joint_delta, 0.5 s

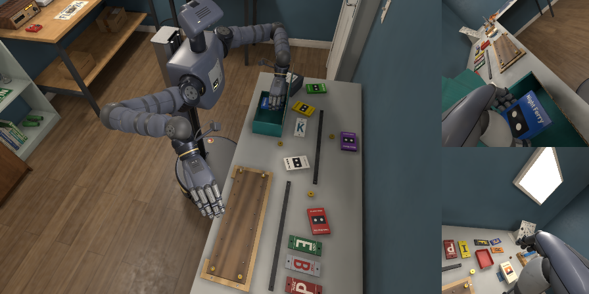R joints 44 124 -28 100 80 -59 43, 385 -662 412, 26 -25 -93, 67 -65 36, 96, tips 15 -12 123, 21 106 124, 4 106 125, -13 107 122, -28 104 102. L joints 75 47 -75 123 92 -62 -12, 396 58 124, 0 -1 -100, -8 100 -1, 65, tips 15 -7 125, 21 -87 125, 4 -87 125, -12 -87 122, -28 -84 109. Torso joints 629. Base. Camera 588 -971 1135, -27 54 -80, 93 36 -8

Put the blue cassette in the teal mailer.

L418497437476400575467485t500479498i500512499m500507499r500503500
